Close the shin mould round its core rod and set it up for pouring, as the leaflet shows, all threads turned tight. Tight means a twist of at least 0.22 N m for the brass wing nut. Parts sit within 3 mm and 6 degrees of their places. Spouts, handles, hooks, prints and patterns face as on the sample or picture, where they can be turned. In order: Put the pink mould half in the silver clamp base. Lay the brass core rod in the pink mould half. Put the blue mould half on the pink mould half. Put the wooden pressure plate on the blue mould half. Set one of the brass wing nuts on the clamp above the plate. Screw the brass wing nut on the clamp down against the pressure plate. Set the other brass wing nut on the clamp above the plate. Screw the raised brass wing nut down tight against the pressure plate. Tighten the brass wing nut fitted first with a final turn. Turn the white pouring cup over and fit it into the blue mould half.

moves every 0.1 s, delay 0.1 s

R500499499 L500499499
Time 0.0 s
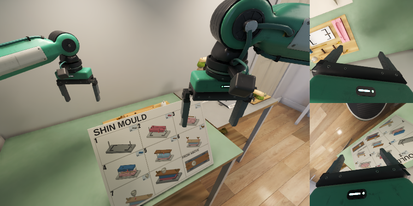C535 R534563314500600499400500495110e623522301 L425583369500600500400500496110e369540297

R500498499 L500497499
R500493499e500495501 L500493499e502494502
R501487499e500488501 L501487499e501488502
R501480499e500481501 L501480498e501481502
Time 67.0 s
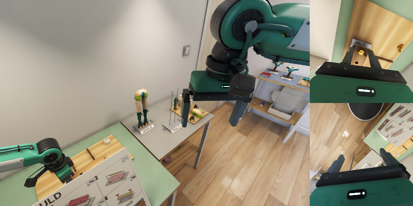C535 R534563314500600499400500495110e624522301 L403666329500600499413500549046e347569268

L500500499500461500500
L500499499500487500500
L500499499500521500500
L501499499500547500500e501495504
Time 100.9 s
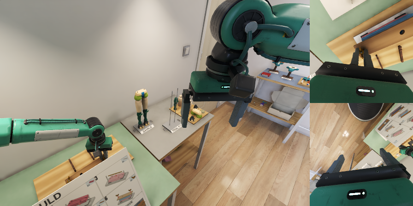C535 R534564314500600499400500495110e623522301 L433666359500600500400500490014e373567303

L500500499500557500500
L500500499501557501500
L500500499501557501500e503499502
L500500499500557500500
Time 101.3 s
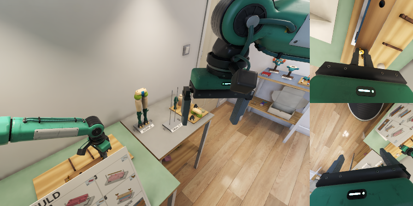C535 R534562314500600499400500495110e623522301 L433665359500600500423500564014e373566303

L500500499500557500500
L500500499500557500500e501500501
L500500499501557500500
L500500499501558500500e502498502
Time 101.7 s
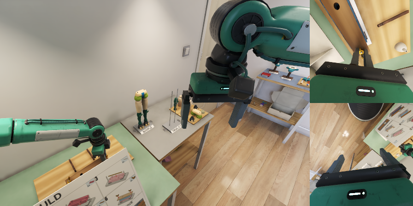C535 R534564314500600499400500495110e623522301 L433666359500600500505500600014e373566304

L500500499501558501500
L500500499500556501500
L500499499500547500500e502499502
L500499499500538500500
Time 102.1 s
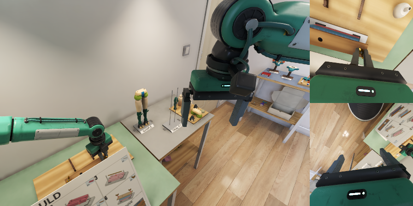C535 R534563314500600499400500495110e623522301 L433665359500600500568500573014e373565304

L500499499501533500500
L500499499501532500500
L500499499500532500500e503499502
L500499499500531500500
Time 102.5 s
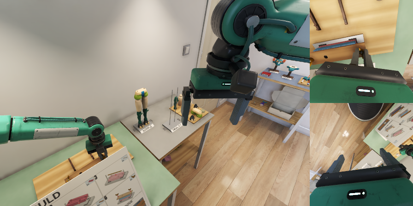C535 R534562314500600499400500495110e623522301 L433665359500600500594500535015e373564304

L500499499500521500500
hold
hold
hold
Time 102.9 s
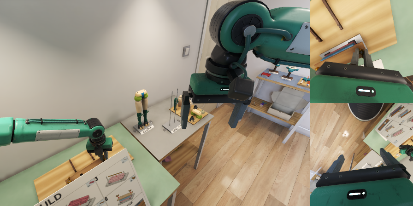C535 R534565314500600499400500495110e624523301 L433667359500600500599500513015e374566304

L500499499501502500515
hold
hold
hold
L500498499
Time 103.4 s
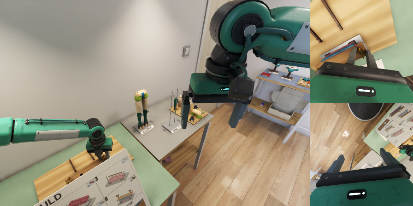C535 R534565314500600499400500495110e624523301 L433667359500600500599499512030e373566304

L500493499
L500486499500499500500
L499482497500493500500
L497482495500486500500
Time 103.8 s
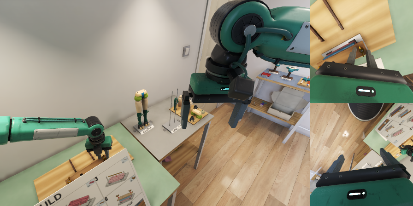C535 R534565314500600499400500495110e624523301 L433664359500600500599500513030e373565303

L493488492500477500500
L490494489499468500500e492495492
L488499487499462500500
L487499487500459500500
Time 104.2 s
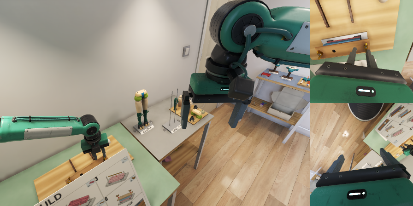C535 R534565314500600499400500495110e624523301 L430660356500600500587500548030e369563300

L487500486500458500500
L487499486500458500500e490500489
L487499486500457500500e491499490
L487499487500457500500e489501488
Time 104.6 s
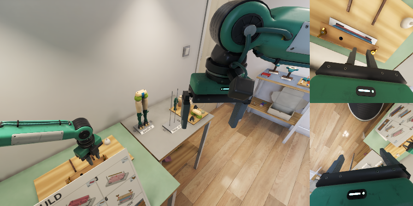C535 R534564314500600499400500495110e624522301 L424660350500600500545500590030e364562295

L487499487500458500500e490502488
L487499486499458500500e490501488
L487499486499458500500e489503487
L488499487500458500500e490503486
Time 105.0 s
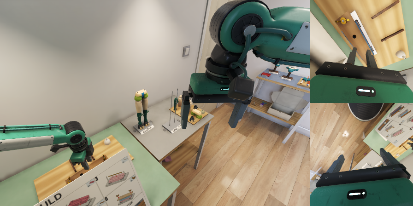C535 R534565314500600499400500495110e624523301 L419660345500600500485500599030e359563289

L487500486500457500500e490502486
L488499486500457500500e490501486
L487499486500458500500e491501486
L487499486500458500500e491502486
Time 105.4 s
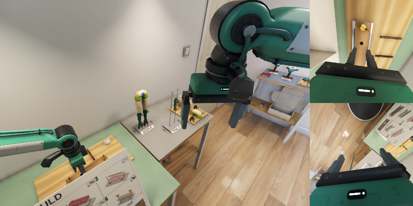C535 R534565314500600499400500495110e624523301 L413660339500600500426500567030e353563281

L487499486500458500500e491502485
L488499487500457499500e491503484
L488499487500457499500e492503485
L488500487499458500500e492503485
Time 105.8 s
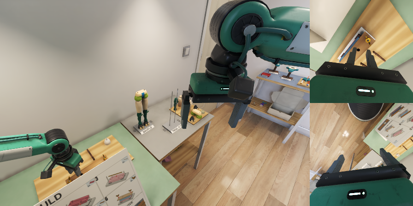C535 R534564314500600499400500495110e624523301 L408660334500600501402500519030e350564275

L488501487499462500500e493501487
L490501489500466500500
L493501492500475500500
L496501494500484500500
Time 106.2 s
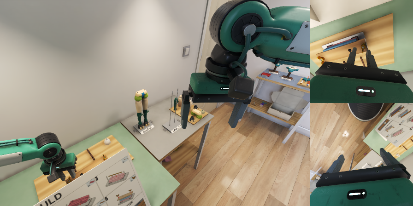C535 R534564314500600499400500495110e624523301 L403660330500600500405500468030e347564269

L499500497500493500500
hold
hold
L501504499500501500500
L501509499500503501500
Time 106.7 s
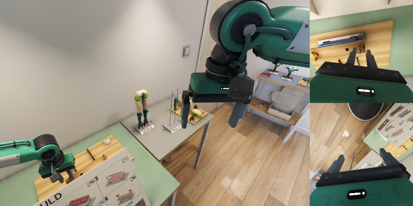C535 R534564314500600499400500495110e624523301 L403661329500600500409500459030e346565267

L501511498
L501510499
L501508499
L501505499
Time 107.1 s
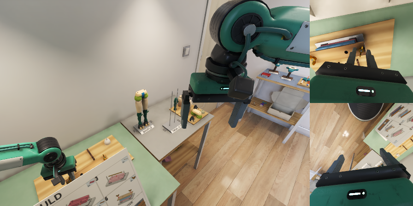C535 R534564314500600499400500495110e624523301 L403665329499600500408499461030e347566269

L500503499
hold
hold
L501498499500500500478
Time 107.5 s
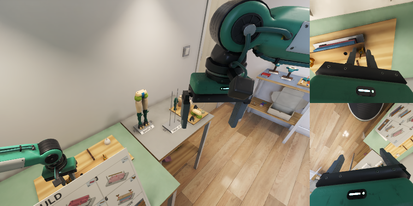C535 R534564314500600499400500495110e624523301 L403667329499600500408499461030e348567269

hold
L501499499
hold
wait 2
L500499499500522500500
